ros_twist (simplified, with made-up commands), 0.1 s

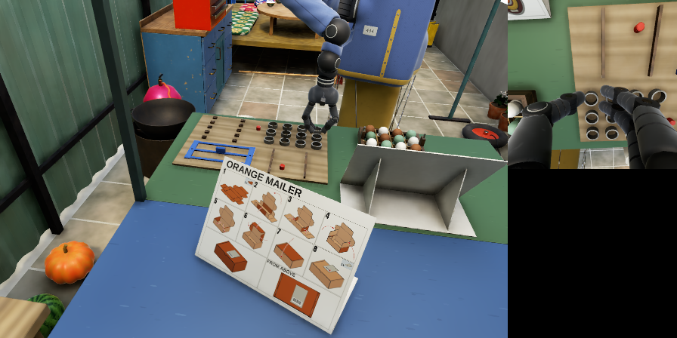R 775 -99 952, 1 1 -100, 16 -99 -1, 24, tips 0 -24 177, 15 23 178, -15 22 178. Base. Camera 1977 146 1604, -75 -32 -59, -42 91 3

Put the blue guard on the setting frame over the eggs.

twist: {linear: {x: 0.090, y: -0.160, z: -0.001}, angular: {x: -0.08, y: -0.05, z: -0.70}}
gripper: {position: 0.024}
thumb: {thumb_x: 0.000, thumb_y: 0.000, thumb_z: 0.000}
index: {index_x: 0.000, index_y: 0.000, index_z: 0.000}
middle: {middle_x: 0.000, middle_y: 0.000, middle_z: 0.000}
cmd_vel: {linear: {x: 0.000, y: 0.000}, angular: {z: 0.00}}
